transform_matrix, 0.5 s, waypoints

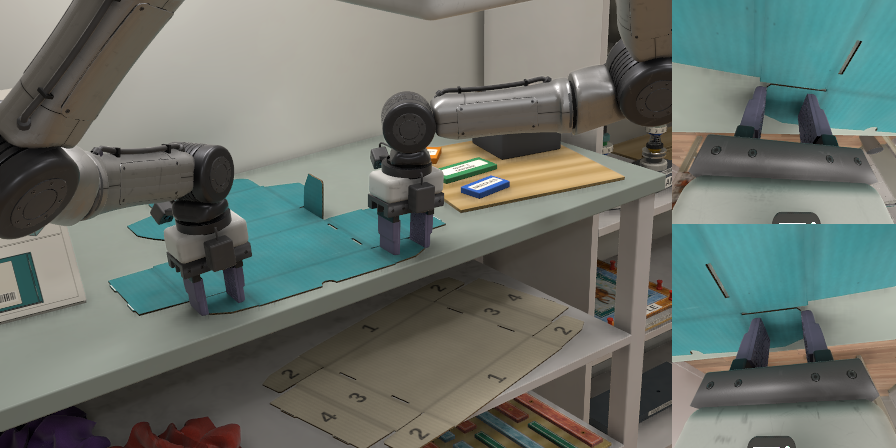R 298 -109 14, 0 6 -100, -7 -100 -6, 41. L 318 185 14, 0 -6 -100, -6 -100 6, 41. Base. Camera -766 697 603, 77 -50 -39, -56 -83 -5
right matrix: 0.998 -0.065 0.003 0.298 -0.066 -0.996 0.060 -0.109 -0.001 -0.060 -0.998 0.014; gripper: 0.041
left matrix: 0.998 -0.063 -0.002 0.318 -0.063 -0.996 -0.057 0.185 0.002 0.057 -0.998 0.014; gripper: 0.041
base: 0.000 0.000 0.000

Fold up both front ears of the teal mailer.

right matrix: 0.998 -0.067 0.002 0.298 -0.067 -0.996 0.056 -0.101 -0.001 -0.056 -0.998 0.023; gripper: 0.039
left matrix: 0.998 -0.062 -0.002 0.317 -0.062 -0.997 -0.055 0.176 0.002 0.055 -0.999 0.022; gripper: 0.040
